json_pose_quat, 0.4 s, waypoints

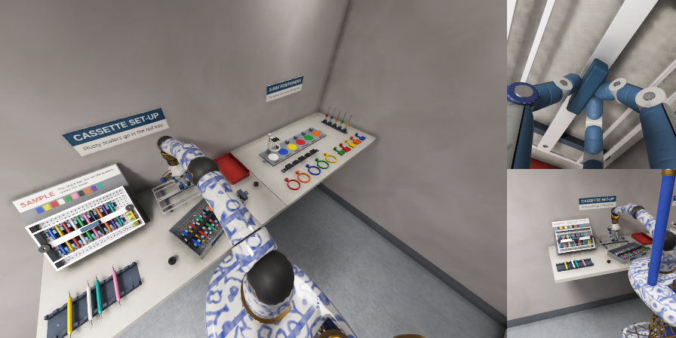R 689 15 37, -7 1 -100, 100 -3 -7, 11, tips 0 -20 147, 7 7 143, -7 7 143. Base. Camera 3 99 733, 55 -45 -71, -64 -77 0
{"arm": {"position": [0.689, 0.015, 0.037], "rotation": [0.029, -0.717, -0.697, 0.020], "gripper": 0.011, "thumb": [0.000, -0.020, 0.147], "index": [0.007, 0.007, 0.143], "middle": [-0.007, 0.007, 0.143]}, "base": [0.000, 0.000, 0.000]}

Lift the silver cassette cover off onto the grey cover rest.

{"arm": {"position": [0.689, 0.015, 0.031], "rotation": [0.028, -0.716, -0.697, 0.020], "gripper": 0.013, "thumb": [0.000, -0.021, 0.147], "index": [0.009, 0.008, 0.143], "middle": [-0.008, 0.009, 0.143]}}
